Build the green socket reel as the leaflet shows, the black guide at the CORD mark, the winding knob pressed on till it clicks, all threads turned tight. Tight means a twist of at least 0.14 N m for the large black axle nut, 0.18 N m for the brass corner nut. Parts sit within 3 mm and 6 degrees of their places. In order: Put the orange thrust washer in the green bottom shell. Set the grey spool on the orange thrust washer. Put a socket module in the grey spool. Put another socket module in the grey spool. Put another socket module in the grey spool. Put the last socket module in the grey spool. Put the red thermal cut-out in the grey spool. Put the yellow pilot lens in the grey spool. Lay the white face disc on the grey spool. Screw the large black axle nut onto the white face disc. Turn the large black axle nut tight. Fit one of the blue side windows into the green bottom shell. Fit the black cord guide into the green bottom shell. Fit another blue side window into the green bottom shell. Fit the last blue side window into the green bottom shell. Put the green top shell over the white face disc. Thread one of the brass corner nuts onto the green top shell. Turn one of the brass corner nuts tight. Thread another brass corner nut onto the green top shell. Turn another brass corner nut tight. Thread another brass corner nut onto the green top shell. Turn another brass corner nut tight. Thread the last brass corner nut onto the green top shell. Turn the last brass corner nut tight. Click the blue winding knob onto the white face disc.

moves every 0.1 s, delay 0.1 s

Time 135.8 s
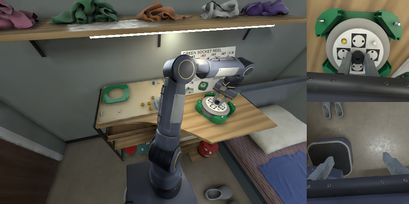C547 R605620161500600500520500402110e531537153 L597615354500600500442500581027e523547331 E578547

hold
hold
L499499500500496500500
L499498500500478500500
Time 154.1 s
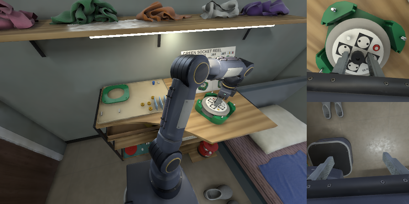C547 R605620161500600500520500402110e531537153 L597616354500600500543500590042e528542320 E578547

L499499500500466500500
hold
hold
L500500499500500500460
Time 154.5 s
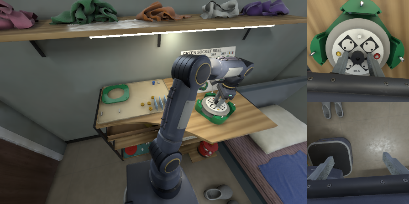C547 R605620161500600500520500402110e531537153 L597616354500600500514500599042e529541319 E578547

L500500499500500500460
L499499500500500500460
L499499500500500499462
hold
hold
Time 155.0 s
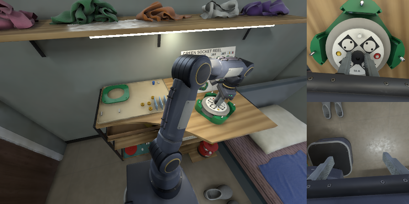C547 R605620161500600500520500402110e531537153 L597616354501600500514500599027e528541319 E578547

L499499500500504500500
L499499500500522500500
L499500500501541500500
L499500500501551500500
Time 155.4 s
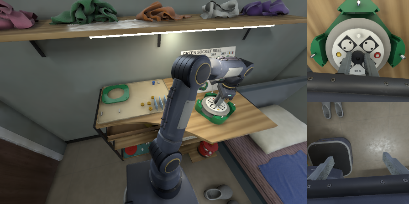C547 R605620161500600500520500402110e531537153 L597616354500600500534500594027e528541320 E578547

L499501500500554500500
L499501500500554500500
L499501500501555500500
L499502500501554499500
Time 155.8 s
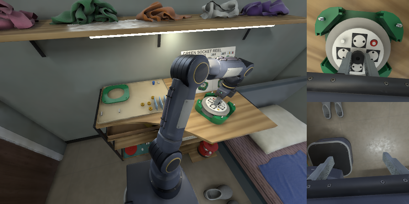C547 R605620161500600500520500402110e531537153 L597616354500600500590500544027e528542321 E578547

L499502500500553499500
L499502500501554500500
L499503500501555500500
L499503500500554499500
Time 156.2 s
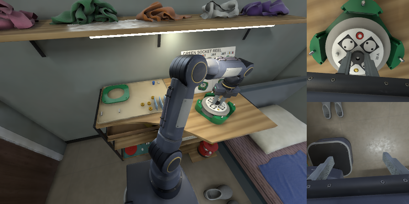C547 R605620161500600500520500402110e531537153 L597616354500600500595500469027e527543323 E578547

L499504500500554500500e496504507
L499504500500554500500
L499505500500554499500
L499505500500554499500
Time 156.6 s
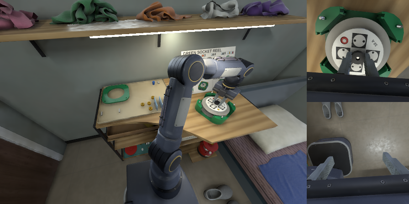C547 R605620161500600500520500402110e531537153 L597616354500600500547500412027e526544325 E578547

L499505500500554500500
L499505500500554500500
L499505500500555500500
L499505500501554500500
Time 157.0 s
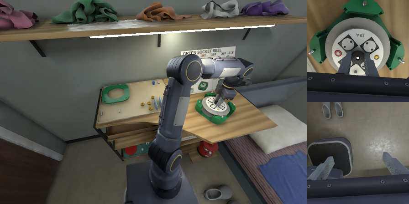C547 R605620161500600500520500402110e531537153 L597616354501600500472500404027e525544326 E578547

L499505500500551500500
L499505500500532500500
hold
hold
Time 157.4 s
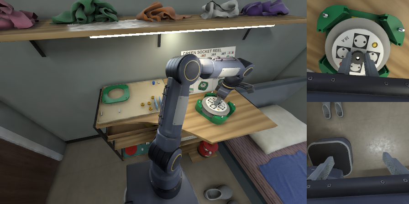C547 R605620161500600500520500402110e531537153 L597616354500600500424500435027e525545327 E578547

hold
L499503500
L499501500500501500515
L499500500
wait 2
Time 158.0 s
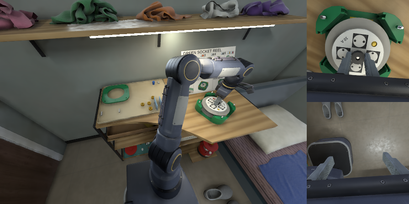C547 R605620161500600500520500402110e531537153 L597616354500600500423500436041e525545327 E578547

hold
hold
L499491499
L497485500500498500476
L485485501500488500500
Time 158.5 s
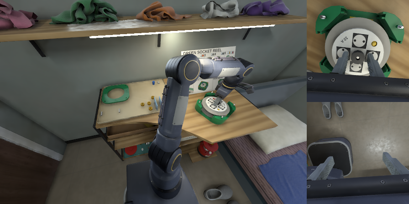C547 R605619161500600500520500402110e531537152 L597614354500600500424500436042e524544326 E578547

L471491502500477500500
L461495503500469500500
L457498503500465500500
L455499503500464500500
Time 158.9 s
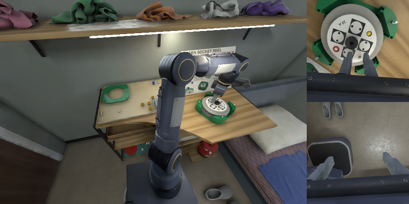C547 R605619161500600500520500402110e531537153 L585611355501600500450500413018e514539319 E578547

L456500503500465500500
L455500504500464500500
L456500504499464500500
L456499503499465501500
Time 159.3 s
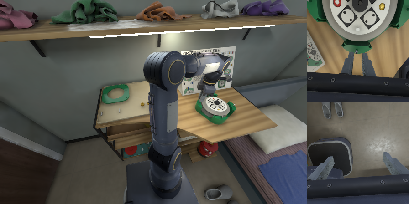C547 R605619161500600500520500402110e531537153 L567611357501600500500500400018e505535309 E578547

L456500503500465501500
L456500503500464500500
L455500503500464500500e492495474
L455500504500464500500
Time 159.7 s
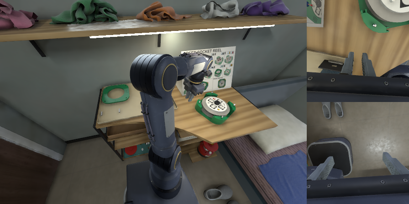C547 R605619161500600500520500402110e531537153 L549611358501600500549500413018e499533298 E578547

L455500504500464501500
L455500503499464500500
L456500503499464500500
L456500504500465500500
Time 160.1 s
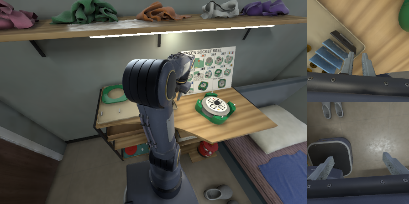C547 R605620161500600500520500402110e531537153 L531612359501600500586499449018e499532290 E578547

L456500504500464501500
L455500504500464501500
L458501503500466500500
L465505503500472500500
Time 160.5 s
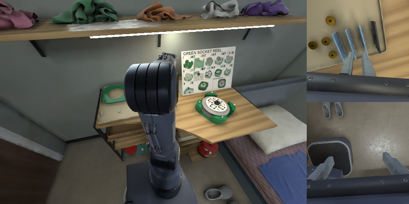C547 R605620161500600500520500402110e531537153 L513612361500600500600500498018e501532287 E578547

L475509502500480500500
L488508501500490501500
hold
hold
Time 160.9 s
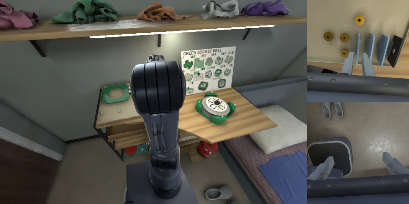C547 R605620161500600500520500402110e531537153 L504615362500600500597500523018e503532287 E578547

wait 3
L500500500
hold
hold
L500507500
L500515501500499499500
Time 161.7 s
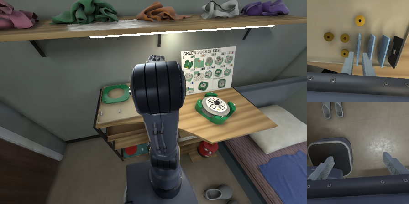C547 R605620161500600500520500402110e531537153 L504615362500600500597500522018e503532288 E578547

L500517501
L500514500
L500508499
L500503500
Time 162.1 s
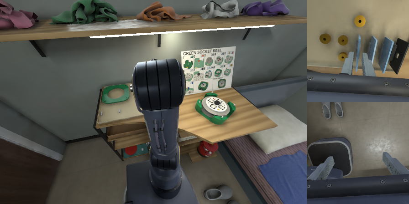C547 R605620161500600500520500402110e531537153 L504621362501600500597499523018e503532290 E578547

hold
L500500500500500500482
hold
hold
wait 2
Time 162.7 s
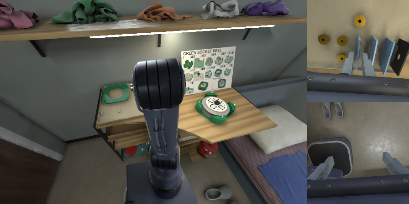C547 R605620161500600500520500402110e531537153 L504622362501600500597499523004e503532290 E578547

hold
hold
hold
L500490500
L501480500500501500500
